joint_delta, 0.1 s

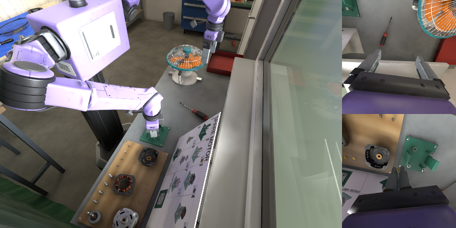R joints 111 35 47 109 -64 -66 50, 455 -157 110, -1 0 -100, -54 84 0, 9. L joints 151 0 2 93 17 -68 21, 537 236 311, 0 0 -100, 0 100 0, 94. Torso joints 828. Base. Camera 721 -513 755, -29 58 -76, 89 46 1

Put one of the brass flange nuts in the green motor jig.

R453431509458474538561491 L501499501500501499501500 B500500500
